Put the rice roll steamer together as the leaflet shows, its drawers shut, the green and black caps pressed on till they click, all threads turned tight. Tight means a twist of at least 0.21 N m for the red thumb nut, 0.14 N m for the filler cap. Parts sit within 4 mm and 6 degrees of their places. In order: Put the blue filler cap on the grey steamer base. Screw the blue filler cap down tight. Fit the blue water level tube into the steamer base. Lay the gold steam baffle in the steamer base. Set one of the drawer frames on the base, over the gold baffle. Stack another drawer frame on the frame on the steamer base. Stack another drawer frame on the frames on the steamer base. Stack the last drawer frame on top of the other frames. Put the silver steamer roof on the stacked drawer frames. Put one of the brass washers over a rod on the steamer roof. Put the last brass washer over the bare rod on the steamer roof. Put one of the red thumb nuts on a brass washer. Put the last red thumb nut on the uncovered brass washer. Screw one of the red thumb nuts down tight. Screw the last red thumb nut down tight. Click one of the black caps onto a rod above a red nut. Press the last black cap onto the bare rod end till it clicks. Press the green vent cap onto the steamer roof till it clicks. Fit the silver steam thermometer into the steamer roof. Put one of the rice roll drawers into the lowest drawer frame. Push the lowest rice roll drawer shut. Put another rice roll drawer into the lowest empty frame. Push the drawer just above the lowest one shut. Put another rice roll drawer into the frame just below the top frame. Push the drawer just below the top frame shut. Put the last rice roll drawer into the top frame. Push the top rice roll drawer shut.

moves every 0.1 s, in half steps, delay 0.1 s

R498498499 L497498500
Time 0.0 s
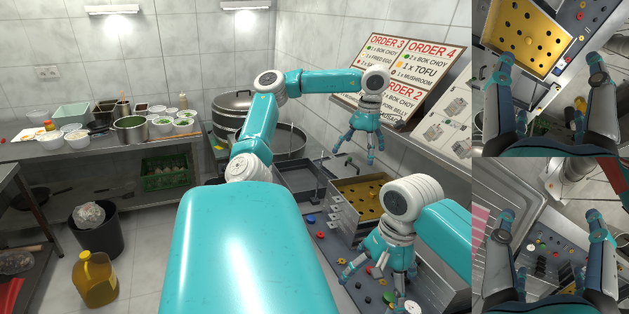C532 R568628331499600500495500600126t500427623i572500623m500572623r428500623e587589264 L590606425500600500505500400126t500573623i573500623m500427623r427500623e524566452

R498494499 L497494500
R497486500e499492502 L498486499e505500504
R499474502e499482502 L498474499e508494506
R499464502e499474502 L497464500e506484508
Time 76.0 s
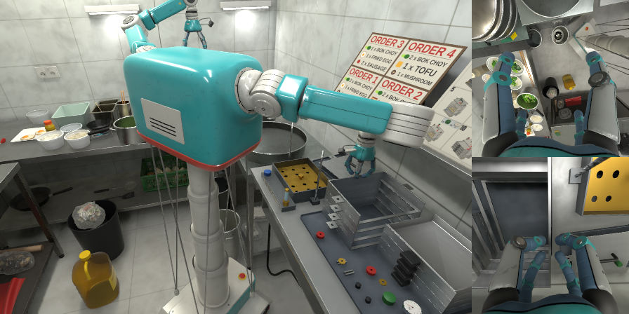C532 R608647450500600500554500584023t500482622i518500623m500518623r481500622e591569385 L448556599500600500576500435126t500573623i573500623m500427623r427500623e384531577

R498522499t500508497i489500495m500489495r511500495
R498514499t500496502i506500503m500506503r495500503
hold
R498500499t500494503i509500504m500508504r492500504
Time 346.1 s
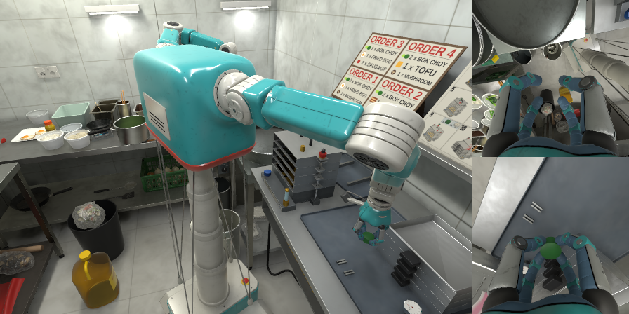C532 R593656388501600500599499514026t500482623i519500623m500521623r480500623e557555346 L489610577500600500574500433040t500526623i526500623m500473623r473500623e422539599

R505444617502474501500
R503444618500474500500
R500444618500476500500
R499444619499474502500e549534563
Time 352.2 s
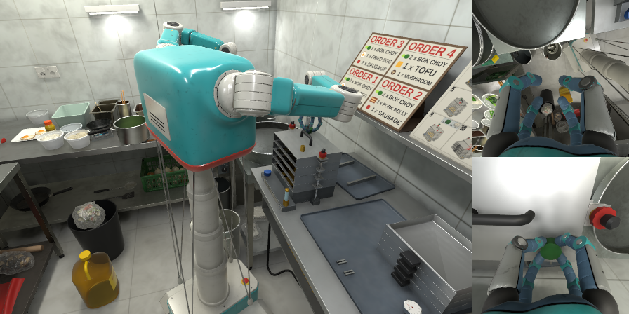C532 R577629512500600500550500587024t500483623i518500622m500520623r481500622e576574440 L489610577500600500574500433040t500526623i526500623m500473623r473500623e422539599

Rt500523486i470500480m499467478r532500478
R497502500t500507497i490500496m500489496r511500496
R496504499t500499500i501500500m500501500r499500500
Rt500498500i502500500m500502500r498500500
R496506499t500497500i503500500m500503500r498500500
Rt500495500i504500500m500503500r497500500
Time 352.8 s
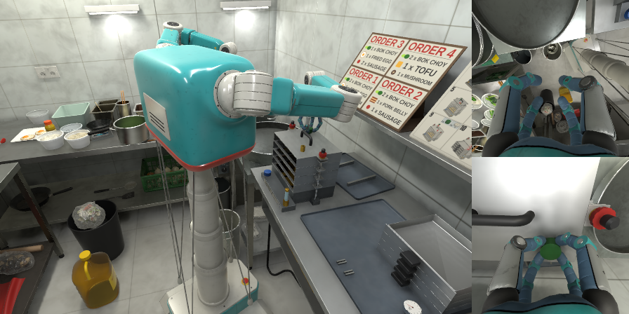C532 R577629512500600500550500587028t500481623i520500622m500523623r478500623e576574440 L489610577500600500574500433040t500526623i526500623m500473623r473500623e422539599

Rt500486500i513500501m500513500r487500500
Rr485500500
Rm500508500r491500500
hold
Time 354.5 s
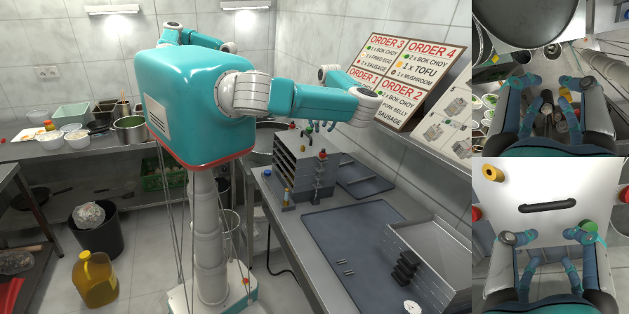C532 R585619492499600500564501577055t500466623i534500623m500535623r466500623e583571421 L490610577500600500574500433040t500526623i526500623m500473623r473500623e422539599

R533516371499532502500
R529520370499532502500
R523524370500534500500
R517528368500536500500
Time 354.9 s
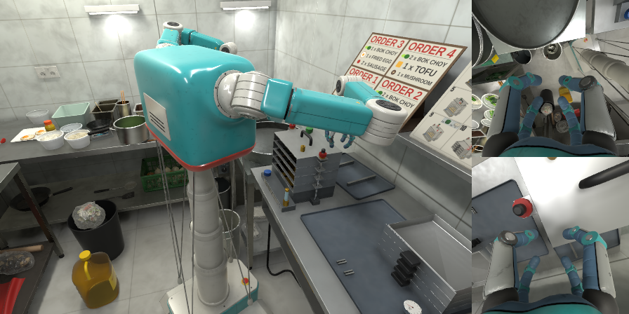C532 R593623465499600500580501559055t500466623i534500623m500535623r466500623e583571394 L490610577500600500574500433040t500526623i526500623m500473623r473500623e422539599

R512532368500536500500
R508536370500536500500
R508536370500536500500
R508536370500536500500
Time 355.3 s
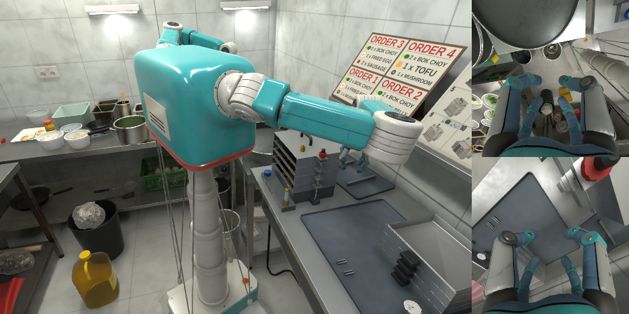C532 R596630436499600500594501535055t500466623i534500623m500535623r466500623e575567368 L489610577500600500574500433040t500526623i526500623m500473623r473500623e422539599

R506538369500536500500
R505538370500536500500
R506538369500536500500
R506538369500536500500
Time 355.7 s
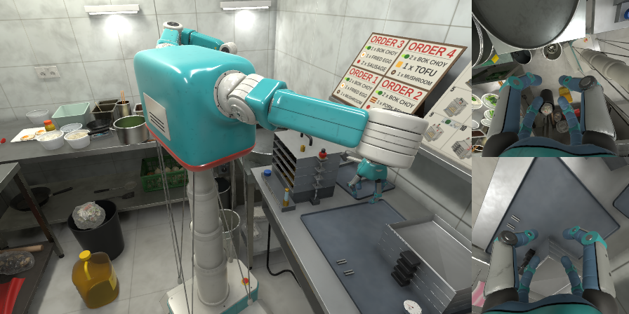C532 R598639408499600501600501508055t500466623i534500623m500535623r466500623e563557351 L489610577500600500574500433040t500526623i526500623m500473623r473500623e422539599

R503536369500536500500
R501536369500536500500
R503540369500536500500
R509544372500536500500
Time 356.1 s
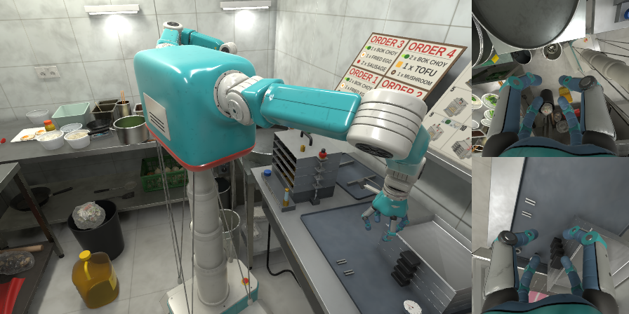C532 R599649376500600501597501477055t500466623i534500623m500535623r466500623e554548344 L489610577500600500574500433040t500526623i526500623m500473623r473500623e422539599

R518548379498538499500
R528554395497538500500e504550498
R533558415497534500500e512568505 Le500498500
R536558439498528499500e512574510
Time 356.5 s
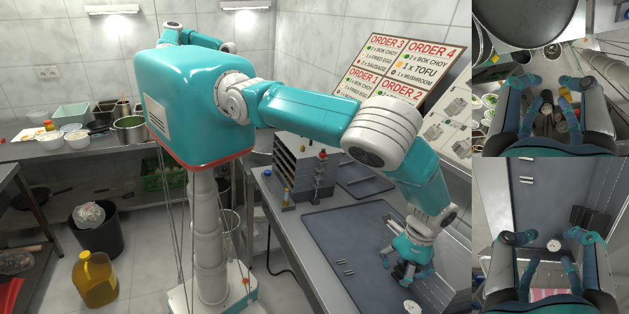C532 R604660352500600501587501451055t500466623i534500623m500535623r466500623e555557344 L489610577500600500574500433040t500526623i526500623m500473623r473500623e422539599

R525556461500518500500
R514548480499510502500
R506528492
R501506498498502499500
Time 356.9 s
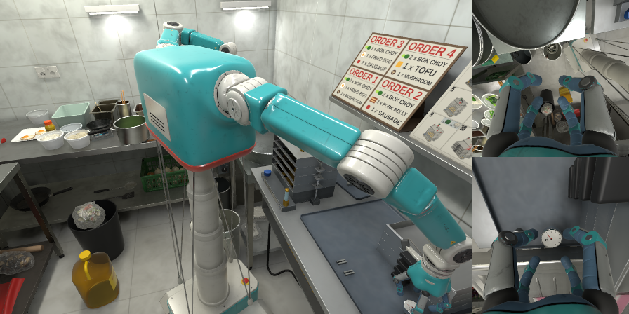C532 R609672344499600501580501440055t500466623i534500623m500535623r466500623e557570346 L489610577500600500574500433040t500526623i526500623m500473623r473500623e422539599

hold
hold
R500508500
R500518503
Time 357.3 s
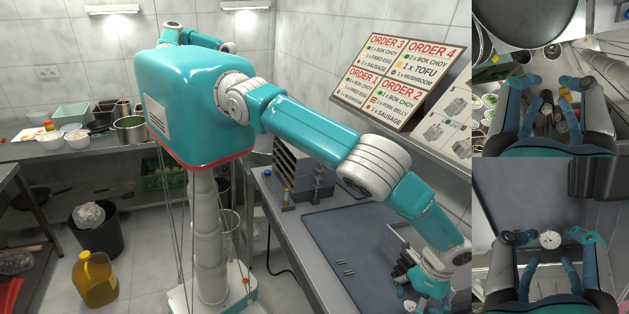C532 R610672344500600501580500440055t500466623i534500623m500535623r466500623e557570346 L489610577500600500574500433040t500526623i526500623m500473623r473500623e422539599

R499522504
R500522500
R500520500
R500514500
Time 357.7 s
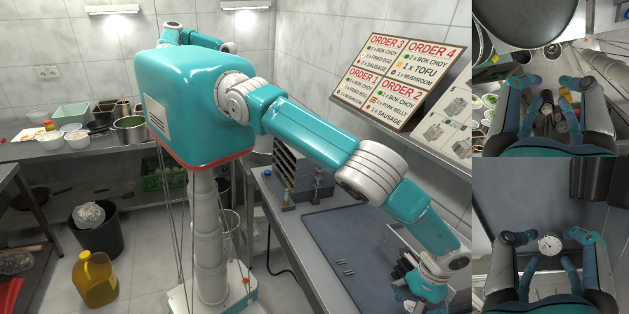C532 R610677344500600501580501440055t500466623i534500623m500535623r466500623e557575348 L489610577500600500574500433040t500526623i526500623m500473623r473500623e422539599

hold
hold
hold
R498498499t500505500i495500500m500495500r505500500
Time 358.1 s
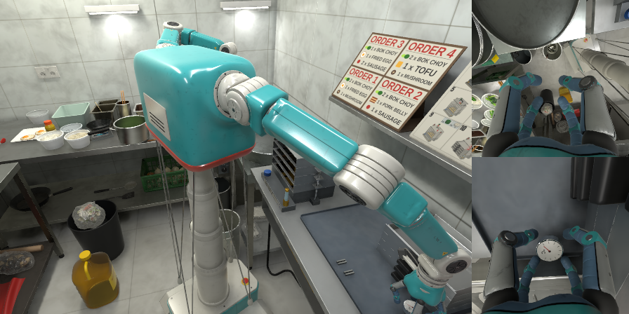C532 R610679345500600501580500440055t500466623i534500623m500535623r466500623e557577349 L489610577500600500574500433040t500526623i526500623m500473623r473500623e422539599

hold
Rt500505500i495500500m500495500r505500500
Rt500505500i495500500m500495500r505500500
Rt500505500i495500500m500495500r505500500
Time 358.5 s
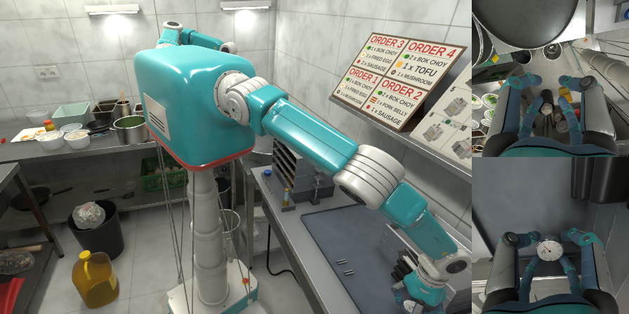C532 R610679344500600501580500440045t500471623i529500623m500530623r471500623e557577349 L489610577500600500574500433040t500526623i526500623m500473623r473500623e422539599

Rt500505500i495500500m500495500r505500500
Rt500503500i495500500m500495500r505500500
Rt500501500i499500500m500499500r502500500
Rt500505498i494500497m500493497r507500497
Rt500509496i488500495m500488495r512500495
Rt500511496i485500494m500484494r516500494
Rt500510496m500485494r515500494
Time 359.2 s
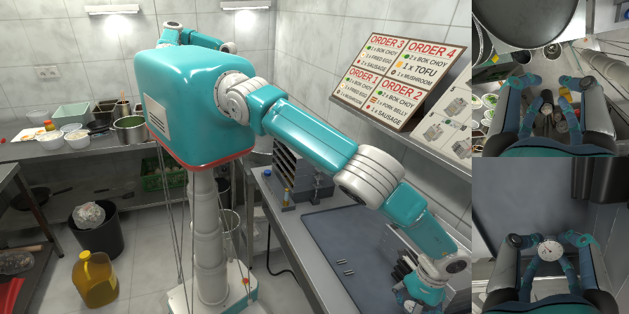C532 R610679344500600501580500440037t500476623i525500623m500526623r474500623e557577349 L489610577500600500574500433040t500526623i526500623m500473623r473500623e422539599

hold
Rt500507498i491500497m500490497r510500497
hold
hold
Rt500507497r511500496
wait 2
R498474499t500510496i486500495m500485494r515500494
R497452500t500511495i485500494m500484493r517500493
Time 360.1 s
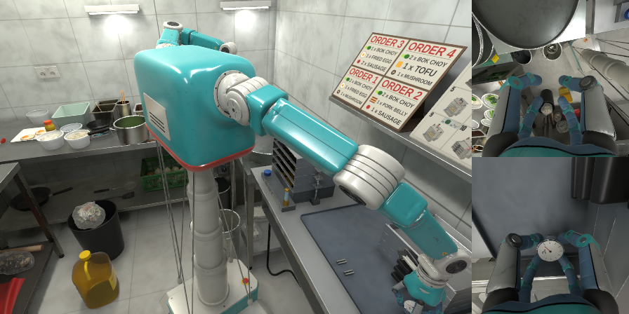C532 R610679345500600501580501440037t500476623i525500623m500526623r474500623e557577349 L489610577500600500574500433040t500526623i526500623m500473623r473500623e422539599

R495444503i484500493m500483493
R489450509
R478448526
R465444544501500498500t500511496i485500494
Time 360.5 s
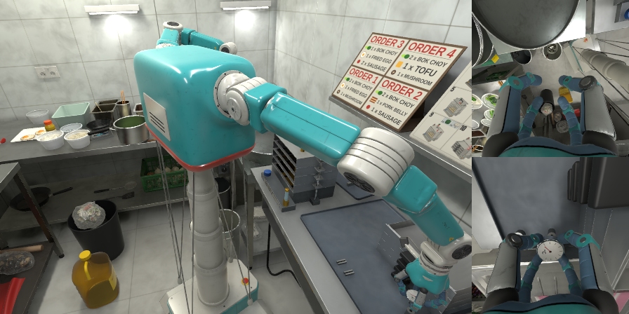C532 R608668346500600500580500440036t500476623i524500623m500525623r475500623e556566345 L489610577500600500574500433040t500526623i526500623m500473623r473500623e422539599

R453440568503500500500
R448438587503500500500
R450438602
R455444612502500501500
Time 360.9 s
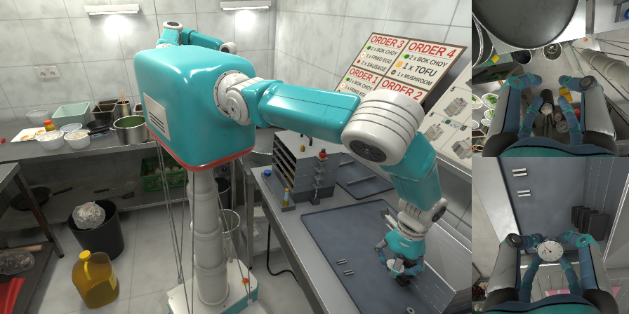C532 R598655362501600501580500440036t500476623i524500623m500525623r475500623e554549343 L489610577500600500574500433040t500526623i526500623m500473623r473500623e422539599

R460446618
R460448618
R459448617
R458448614
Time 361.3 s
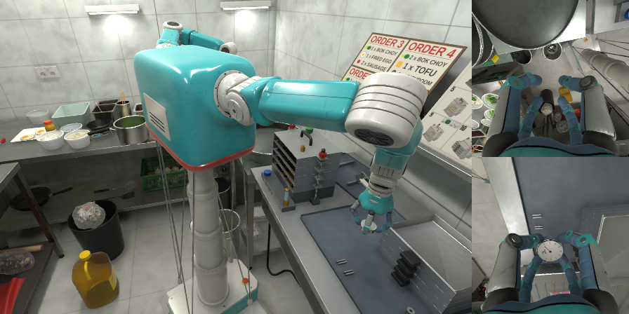C532 R587642391501600500580500440036t500476623i524500623m500525623r475500623e555543345 L489610577500600500574500433040t500526623i526500623m500473623r473500623e422539599

R460448615
R459448617
R459450617502500501500e547552537
R459450617e555558549
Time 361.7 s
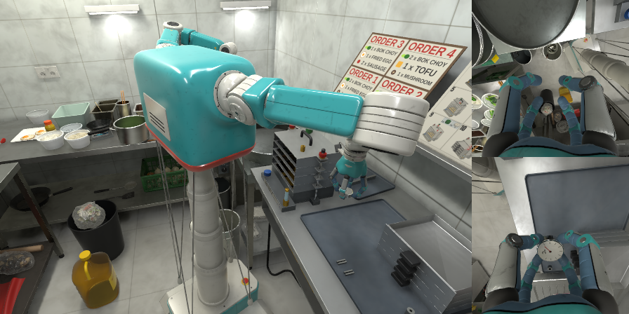C532 R579633413500600500580500440036t500476623i524500623m500525623r475500623e559550348 L489610577500600500574500433040t500526623i526500623m500473623r473500623e422539599

R459448617e561568567
R459450617
R459452617
R460454615
